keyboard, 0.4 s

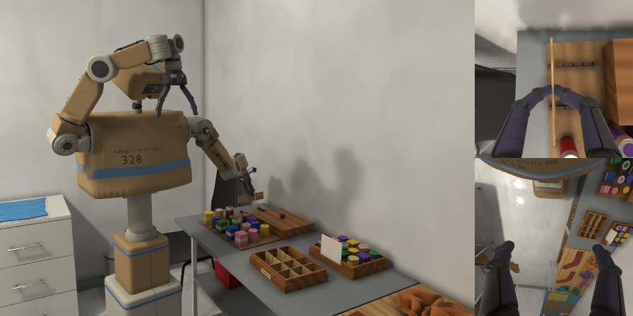R -210 132 1392, 8 99 -11, 80 0 61, 126, tips 0 -74 146, 0 74 147. L 86 669 2163, 34 91 22, 54 1 -84, 0, tips 0 5 145, 0 -7 146. Base. Camera 781, 0 21 98, 100 -1 0

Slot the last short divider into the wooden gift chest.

L> d11 r24 s74
